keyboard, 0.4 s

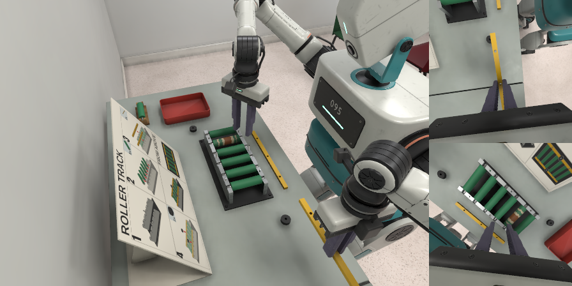R 73 577 657, 1 100 0, -77 1 63, 34. L 234 573 270, 0 100 0, 96 0 28, 12. Base. Camera 1495, -2 70 72, 100 3 0

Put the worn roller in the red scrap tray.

R> a45 f8 w9 e30 L> x12
